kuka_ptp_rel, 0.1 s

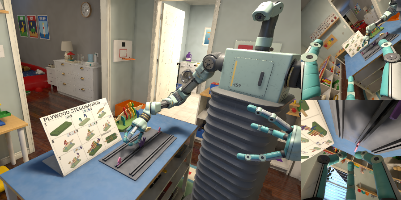R joints -10 39 1 106 48 -50 -73, 480 -403 108, 76 8 -65, -11 99 0, 24, tips 0 -20 146, 17 10 147, -17 10 147. L joints 71 69 -90 111 -14 46 142, 438 149 414, 12 -99 -7, -98 -11 -16, 142, tips 0 82 147, 71 -41 147, -71 -41 147. Torso joints 488. Base. Camera 989 287 652, -65 -69 -32, -74 67 7

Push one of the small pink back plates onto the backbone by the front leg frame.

R: PTP_REL {A1 2.16, A2 0.42, A3 -2.05, A4 -1.98, A5 2.03, A6 0.83, A7 -2.56}
L: PTP_REL {A1 0.03, A2 0.05, A3 0.01, A4 0.08, A5 0.00, A6 -0.04, A7 0.04}
